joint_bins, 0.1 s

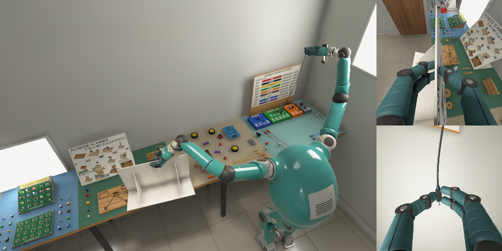R joints 149 78 -40 59 83 -85 -93, 546 -368 1536, 93 32 -19, -33 94 -7, 5, tips 0 -12 144, 12 10 146, -12 10 146. L joints 80 135 -53 72 -103 73 -40, 287 850 1216, 15 77 -62, 98 -18 2, 0, tips 0 5 145, 12 -10 145, -12 -7 145. Torso joints 397. Base. Camera -685 892 2305, 72 -21 -66, -35 -93 -8

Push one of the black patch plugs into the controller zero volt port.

128 128 128 128 128 128 128 0 128 128 128 128 128 128 128 128 128 128 128 128 128 128 128 128 0 128 128 128 128 128 128 128 128 128 128 128 128 128
